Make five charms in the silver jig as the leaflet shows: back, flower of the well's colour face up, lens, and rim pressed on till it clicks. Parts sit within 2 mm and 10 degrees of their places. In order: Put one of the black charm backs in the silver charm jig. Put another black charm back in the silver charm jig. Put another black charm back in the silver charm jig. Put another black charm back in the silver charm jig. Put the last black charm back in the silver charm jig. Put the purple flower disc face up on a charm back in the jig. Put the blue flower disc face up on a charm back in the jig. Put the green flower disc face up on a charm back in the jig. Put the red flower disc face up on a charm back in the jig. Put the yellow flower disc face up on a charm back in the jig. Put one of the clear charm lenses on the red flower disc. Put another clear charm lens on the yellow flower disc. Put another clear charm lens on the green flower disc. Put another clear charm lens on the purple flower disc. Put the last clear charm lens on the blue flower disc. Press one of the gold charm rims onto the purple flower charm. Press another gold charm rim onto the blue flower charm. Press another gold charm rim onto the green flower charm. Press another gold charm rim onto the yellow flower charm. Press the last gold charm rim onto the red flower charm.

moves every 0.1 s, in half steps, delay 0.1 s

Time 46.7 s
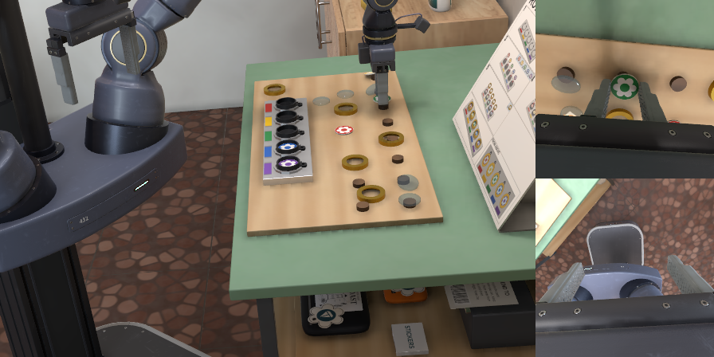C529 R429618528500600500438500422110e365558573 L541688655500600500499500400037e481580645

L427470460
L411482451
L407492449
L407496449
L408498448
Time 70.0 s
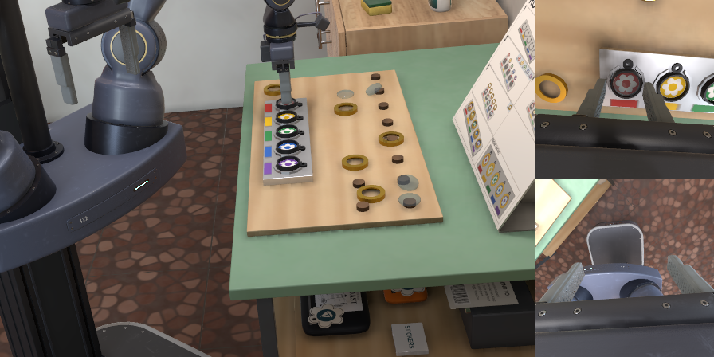C529 R429618528500600500438500422110e365558573 L494686662500600500499500400049e452563652

L579496537
L588498542
L584502540
L579508537
L562514530
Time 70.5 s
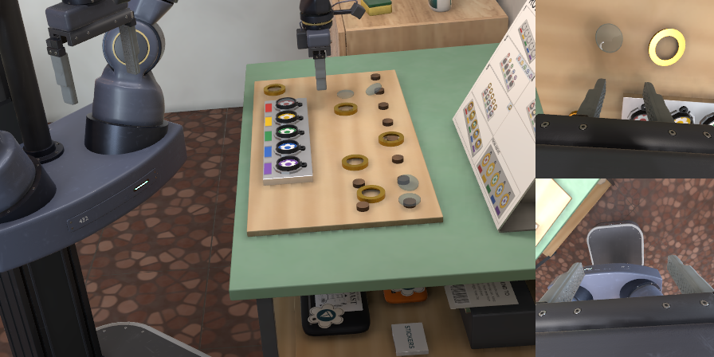C529 R429618528500600500438500422110e365558573 L516686673500600500499500400049e468572653

L543520521
L522518513
L507514505
L501506501
hold
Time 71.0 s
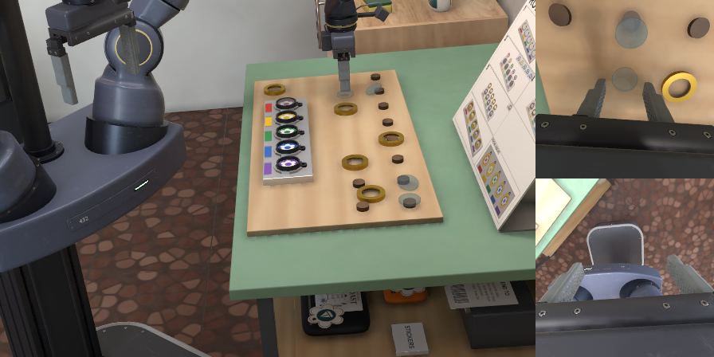C529 R429618528500600500438500422110e365558573 L525691677500600500499500400049e474577654

L497498500
hold
L497500500
L497506500
L496514498
L496516498
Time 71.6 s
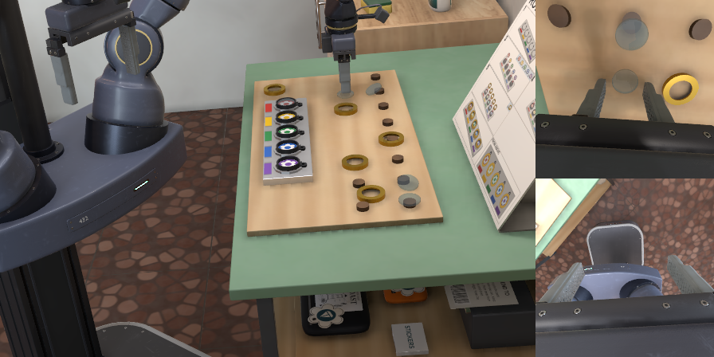C529 R429618528500600500438500422110e365558573 L525692677500600500499500400049e475578654

L497516500500500500485
L500510500
hold
L497498500
hold
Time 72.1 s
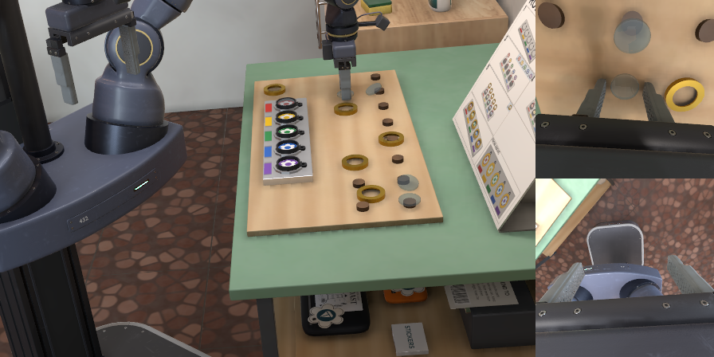C529 R429618528500600500438500422110e365558573 L525695677500600500499500400039e477579654

hold
hold
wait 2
L496484498
L492468494
L479454479
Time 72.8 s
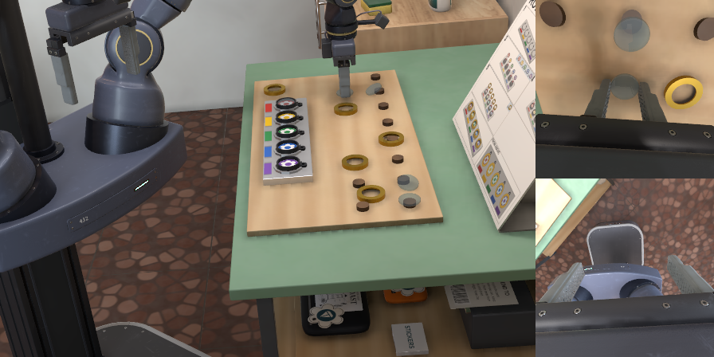C529 R429618528500600500438500422110e365558573 L524692676500600500499500400037e475577654

L461452462
L442462447
L430478434
L425490428
L424496426
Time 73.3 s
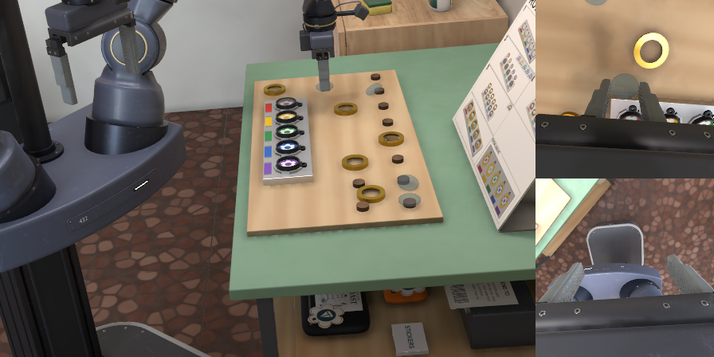C529 R429618528500600500438500422110e365558573 L509684661500600500499500400037e459566650

L426500429
L434502435
L444504446
L458506462
L475508474500500500500
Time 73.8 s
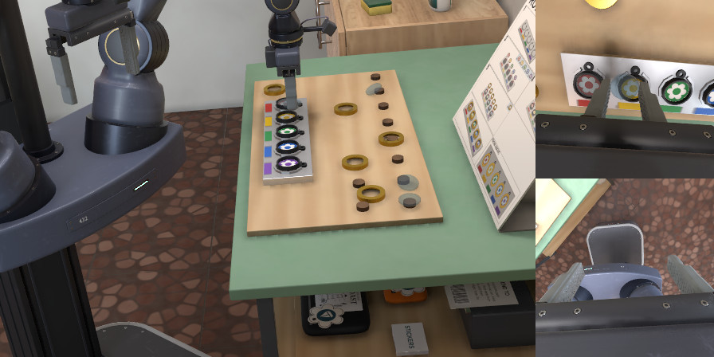C529 R429618528500600500438500422110e365558573 L494685645500600500499500400037e450562650

L485510486
hold
hold
L499498499
hold
hold
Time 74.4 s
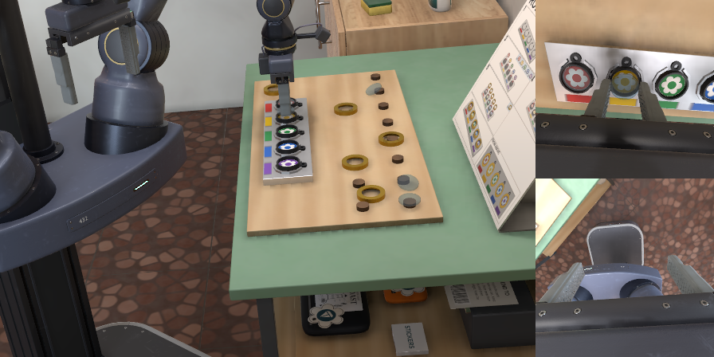C529 R429618528500600500438500422110e365558573 L492687644500600500499500400037e451562650

L499504501
L499510501
L497508500
L497504500500500500512
hold
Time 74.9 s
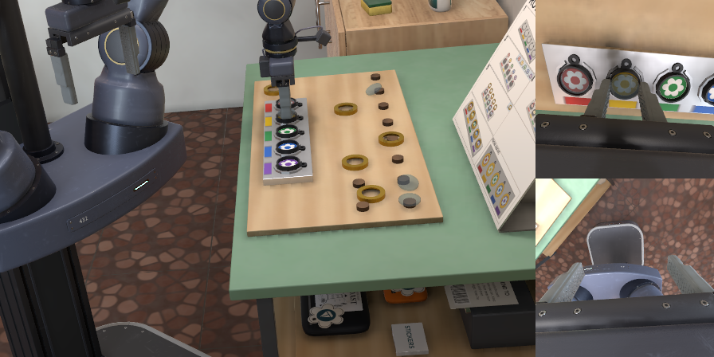C529 R429618528500600500438500422110e365558573 L492689644500600500499500400037e452563649

L499500499
hold
hold
hold
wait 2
L500486503
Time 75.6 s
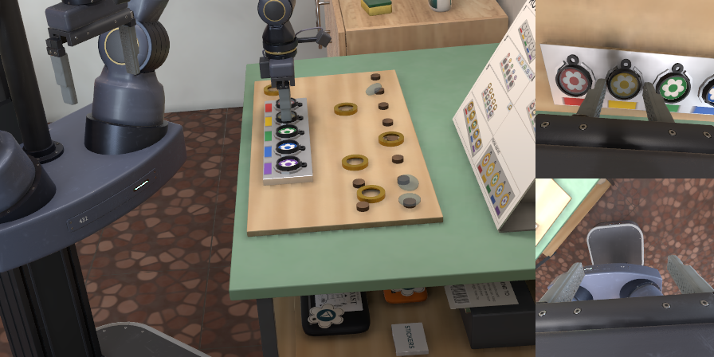C529 R429618528500600500438500422110e365558573 L492689644500600500499500400049e453563649

L507476507500500497500
L527480521500500492500
L549490537502500487500
L568496549501500483500
L576496555503500479500
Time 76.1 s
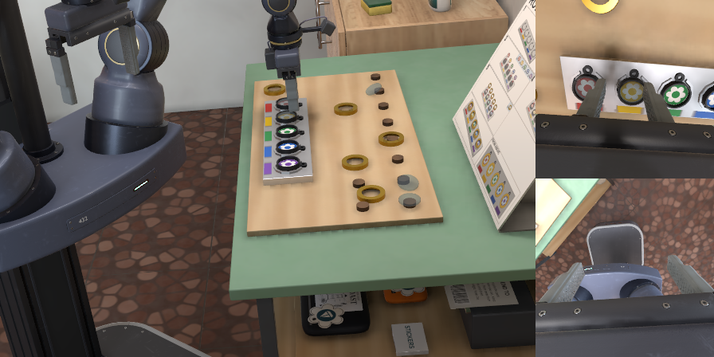C529 R429618528500600500438500422110e365558573 L500685649507600501499501400049e452563650

L576496558503500479500
L579496558503500479500
L579498558501500477500
L577498557503498476500
L575502554503498476500
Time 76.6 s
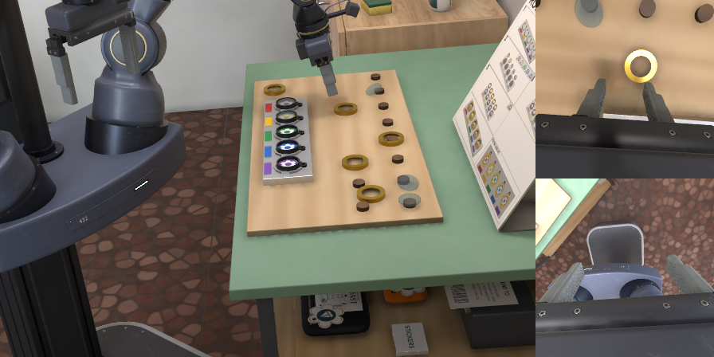C529 R429618528500600500438500422110e365558573 L522685666526597502499503400049e461567652

L568506546503500479500
L556510536501500480500
L540512524501500483500
L525512513502500487500
L512510505
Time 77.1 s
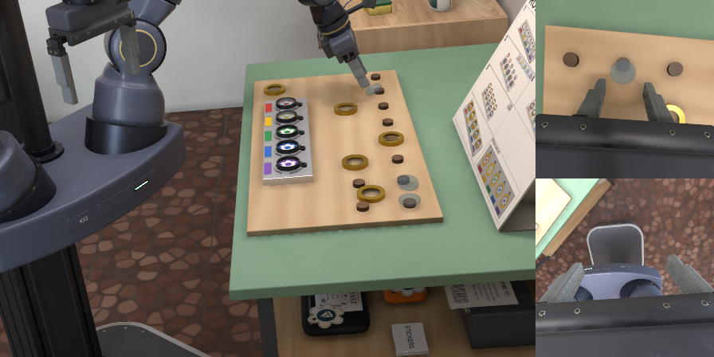C529 R429618528500600500438500422110e365558573 L537688676542591504500505400049e467573659

L504504499500500497500
L499500499
hold
hold
L501506499501500499500
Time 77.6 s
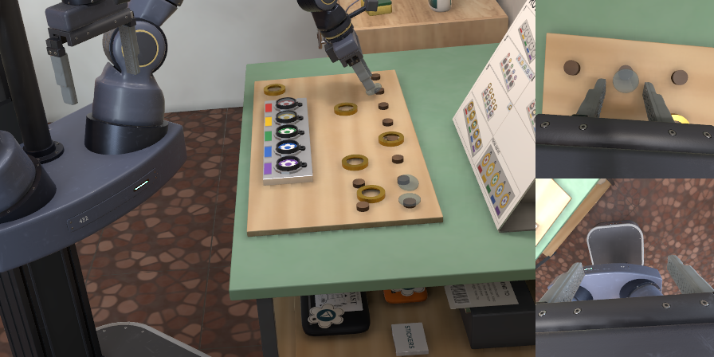C529 R429618528500600500438500422110e365558573 L539689676544590505500505400049e467574660

L504514499
L507516499
L506512500500500500485
L503508500
hold
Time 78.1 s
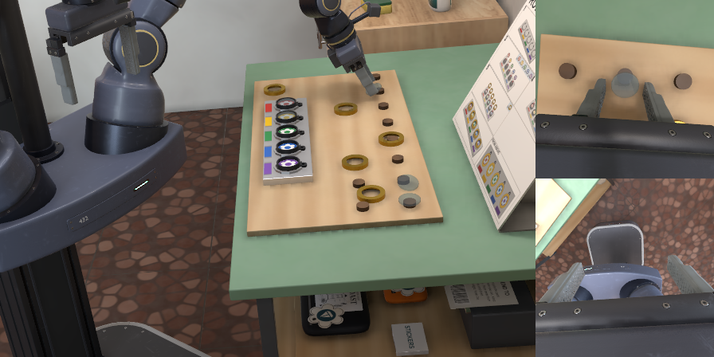C529 R429618528500600500438500422110e365558573 L540693676544590505500505400048e471577661

hold
hold
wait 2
L492486497
L481474493501500501500
L464464481500500506500
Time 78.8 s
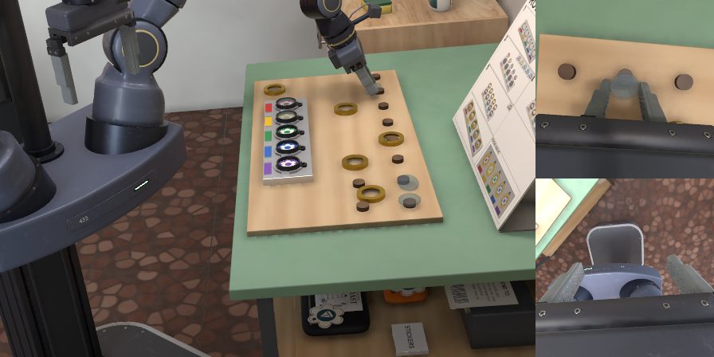C529 R429618528500600500438500422110e365558573 L539692676544590505500506400037e469575659

L451460466499500511500
L438466451499500514500
L430478436499500517500
L429488429498500518500
L431496425498500518500
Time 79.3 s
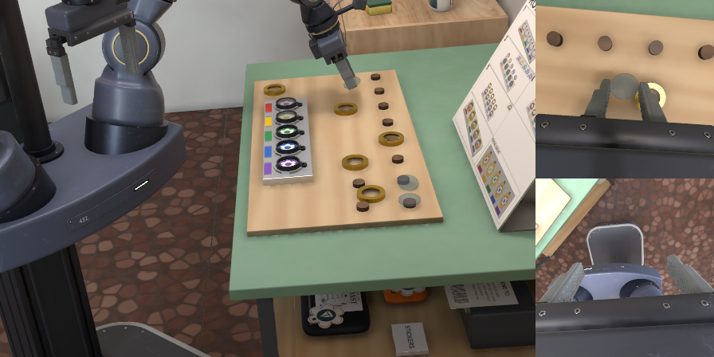C529 R429618528500600500438500422110e365558573 L525684663533594504500505400037e458565649

L429500424498500518500
L429500424498500518500
L429500424499500520500
L431500425499500520500
L433502428498500518500
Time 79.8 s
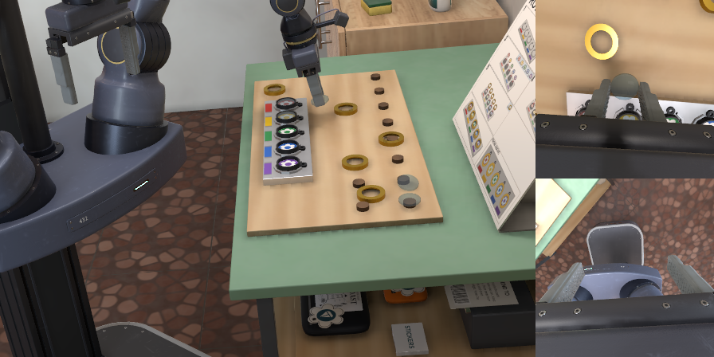C529 R429618528500600500438500422110e365558573 L506684643516599503499503400037e452562645

L436502431498500518500
L448504445496500517500
L460508458496500514500
L475510474498500510500
L485510486500500506500
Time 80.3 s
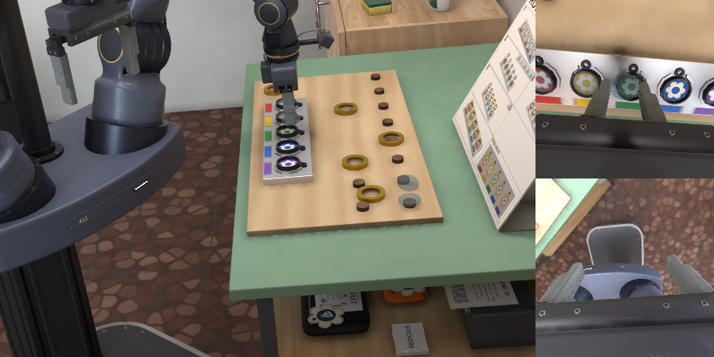C529 R429618528500600500438500422110e365558573 L493686628502600501499501400037e453561642

hold
hold
hold
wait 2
L500498500
hold
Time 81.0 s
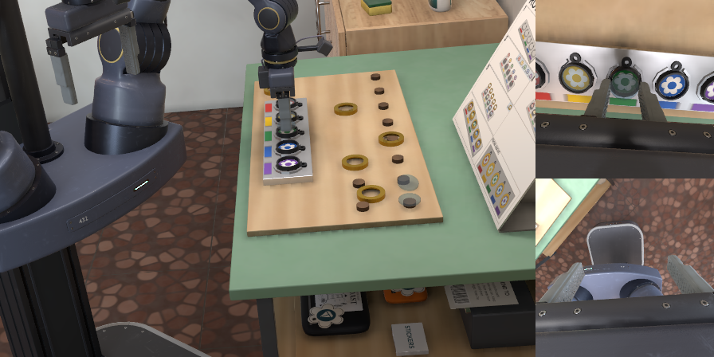C529 R429618528500600500438500422110e365558573 L492687627500600500499500400037e454562642

hold
hold
L497506500
L497510500
L499508499
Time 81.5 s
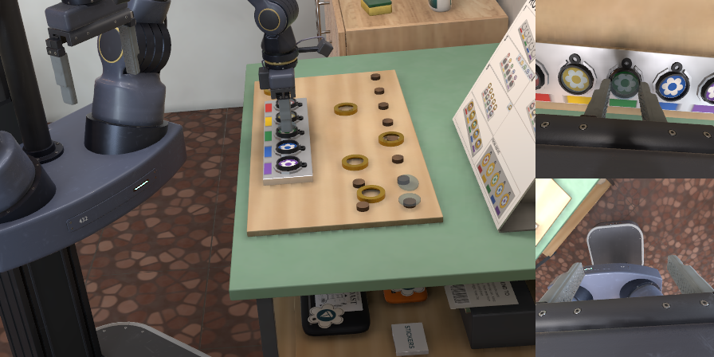C529 R429618528500600500438500422110e365558573 L492688627500600500499500400037e455562641

L499504499500500500512
hold
hold
hold
hold
